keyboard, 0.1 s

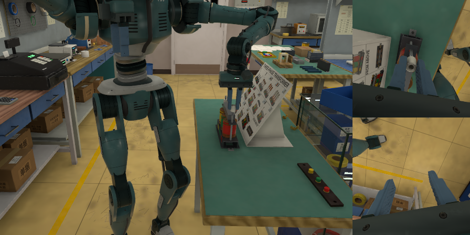R -146 127 789, 0 100 0, 46 0 -89, 57. L 207 359 1005, 0 100 -1, -100 0 3, 17. Base. Camera 525, 0 37 93, 100 0 0

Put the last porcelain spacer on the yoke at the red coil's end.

L> f5 x4
